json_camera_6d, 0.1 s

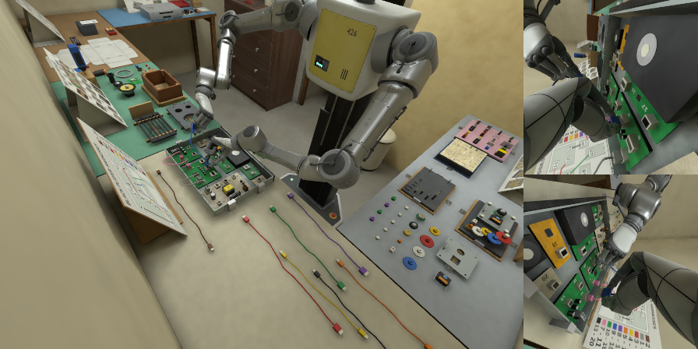R -284 -188 1010, -59 79 12, 65 56 -51, 5, tips 16 35 134, 17 64 136, 7 48 68, -11 47 60. L -220 -52 992, -64 75 19, 63 64 -43, 7, tips 16 -33 134, 17 -62 135, 7 -49 67, -11 -47 60. Base. Camera 760, 7 -67 -74
{"right": {"position": [-0.284, -0.188, 1.010], "rotation": [0.478, 0.225, 0.849, 0.647, 0.563, -0.513], "gripper": 0.005, "thumb": [0.016, 0.035, 0.134], "index": [0.017, 0.064, 0.136], "middle": [0.007, 0.048, 0.068], "ring": [-0.011, 0.047, 0.060]}, "left": {"position": [-0.220, -0.052, 0.992], "rotation": [0.446, 0.158, 0.881, 0.629, 0.645, -0.435], "gripper": 0.007, "thumb": [0.016, -0.033, 0.134], "index": [0.017, -0.062, 0.135], "middle": [0.007, -0.049, 0.067], "ring": [-0.011, -0.047, 0.060]}, "base": [0.000, 0.000, 0.000]}

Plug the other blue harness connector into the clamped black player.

{"right": {"position": [-0.285, -0.188, 1.010], "rotation": [0.478, 0.225, 0.849, 0.647, 0.563, -0.514], "gripper": 0.000, "thumb": [0.021, 0.075, 0.114], "index": [0.026, 0.023, 0.112], "middle": [0.007, 0.047, 0.068], "ring": [-0.011, 0.047, 0.060]}, "left": {"position": [-0.222, -0.047, 0.995], "rotation": [0.450, 0.155, 0.879, 0.630, 0.643, -0.436], "gripper": 0.000, "thumb": [0.024, -0.074, 0.114], "index": [0.025, -0.025, 0.113], "middle": [0.007, -0.049, 0.067], "ring": [-0.011, -0.047, 0.060]}, "base": [0.000, 0.000, 0.000]}
